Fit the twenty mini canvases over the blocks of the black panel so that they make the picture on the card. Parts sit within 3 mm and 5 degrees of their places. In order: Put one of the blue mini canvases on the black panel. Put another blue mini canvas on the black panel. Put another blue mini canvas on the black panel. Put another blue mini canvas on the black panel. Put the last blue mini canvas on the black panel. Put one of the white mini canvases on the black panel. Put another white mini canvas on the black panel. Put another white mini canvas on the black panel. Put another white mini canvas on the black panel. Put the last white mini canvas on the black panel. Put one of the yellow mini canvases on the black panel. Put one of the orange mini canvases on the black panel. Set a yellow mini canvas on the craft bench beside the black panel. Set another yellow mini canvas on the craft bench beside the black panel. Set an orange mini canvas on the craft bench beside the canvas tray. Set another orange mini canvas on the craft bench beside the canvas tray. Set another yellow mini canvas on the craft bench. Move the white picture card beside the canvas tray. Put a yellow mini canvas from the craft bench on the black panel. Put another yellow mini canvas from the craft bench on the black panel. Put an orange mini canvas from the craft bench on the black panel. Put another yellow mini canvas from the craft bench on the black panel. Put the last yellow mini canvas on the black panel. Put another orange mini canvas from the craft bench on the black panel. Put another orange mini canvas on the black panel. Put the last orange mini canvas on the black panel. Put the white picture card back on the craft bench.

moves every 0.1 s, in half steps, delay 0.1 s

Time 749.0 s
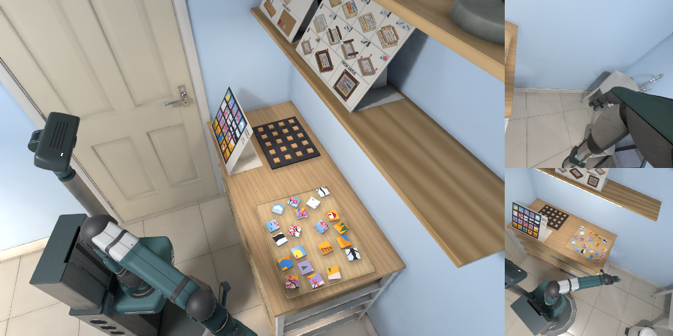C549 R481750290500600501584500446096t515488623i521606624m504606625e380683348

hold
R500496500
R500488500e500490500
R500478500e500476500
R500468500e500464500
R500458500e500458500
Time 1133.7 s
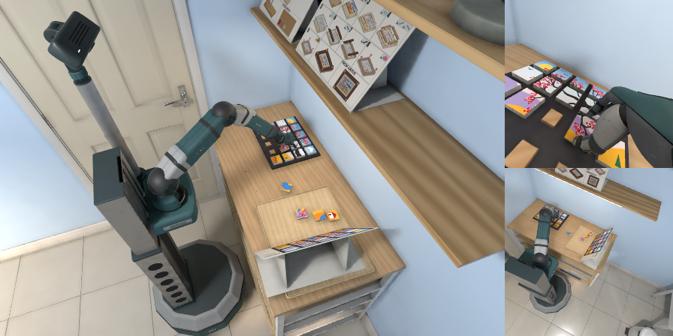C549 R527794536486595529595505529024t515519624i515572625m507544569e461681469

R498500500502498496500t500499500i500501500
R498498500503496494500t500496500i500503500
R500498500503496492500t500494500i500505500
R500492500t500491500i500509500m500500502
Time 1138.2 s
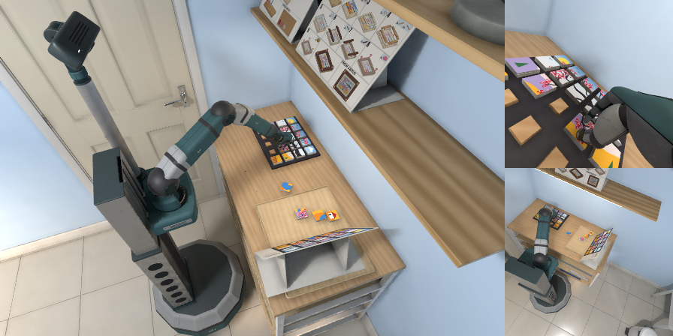C549 R525795535492599513586500550007t515531624i516562625m506544574e461681469

R500460500502504500500
R500468500
R500484500
R500492500500500500500
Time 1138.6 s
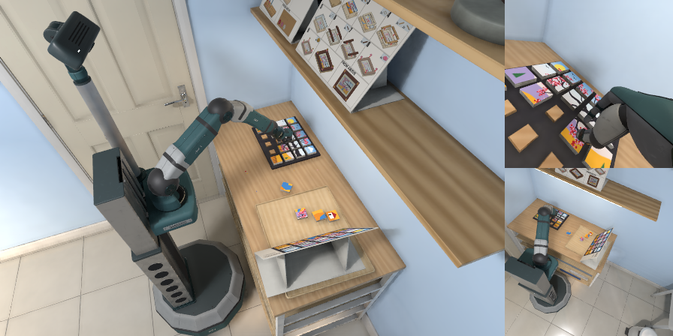C549 R525788535492599515587500549007t515531624i515562625m506544574e459676468

hold
R500500500
R500502496
R502502480
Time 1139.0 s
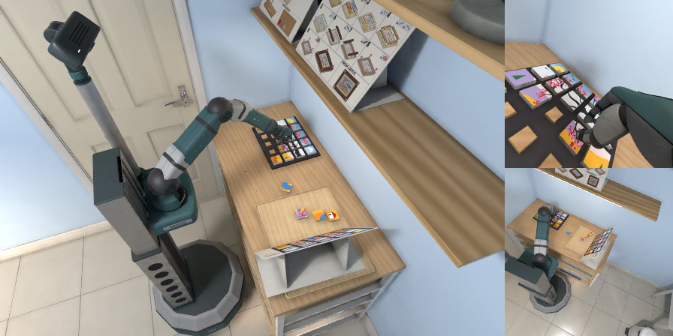C549 R525787535492598515587500549007t515531624i515562625m506544574e459675467

R504500458498502500500
R509500423494504497500
R514502391492506497500
R516504371492508495500
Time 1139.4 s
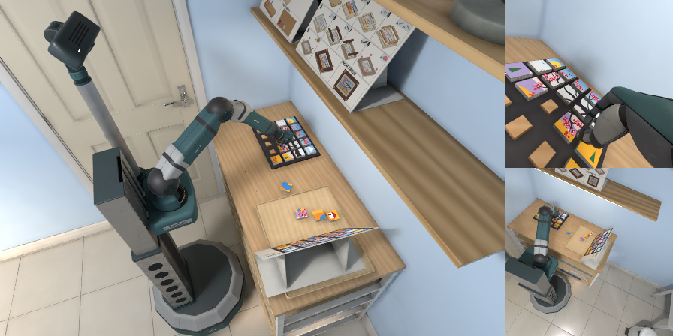C549 R526787527493599513588500547007t515531624i515562625m506544574e459672464

R517504363490508495500t500494500i500507500
R519504359490510497500t500482500i500518500
R519504359490510497500t500480500i500520500
R519504357490512497500t500485500i500514500
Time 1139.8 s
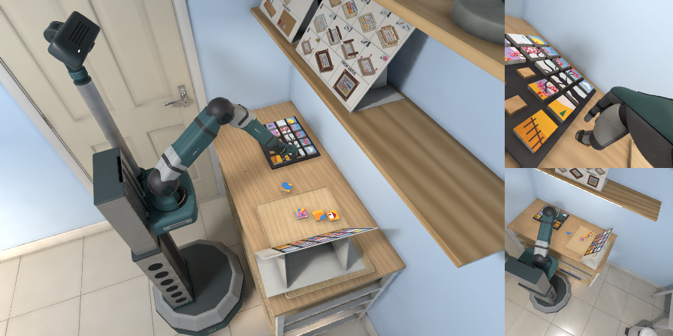C549 R530788500497600508591500542016t515526624i515569625m506544574e462665453

R519504357490512497500
R519504357488512497500
R519504357488512497500
R519504357488514497500
